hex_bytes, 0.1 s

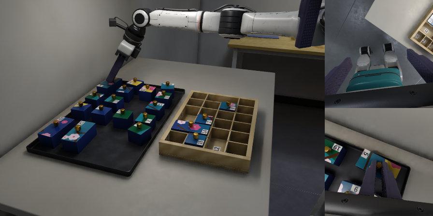R -196 423 1017, -51 86 6, 11 0 99, 13. L 243 122 378, 0 100 0, -38 0 92, 128. Base. Camera 484, 0 48 88, 100 1 0

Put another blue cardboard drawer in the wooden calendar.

848800787800800800FFF800800800800800800000800800800
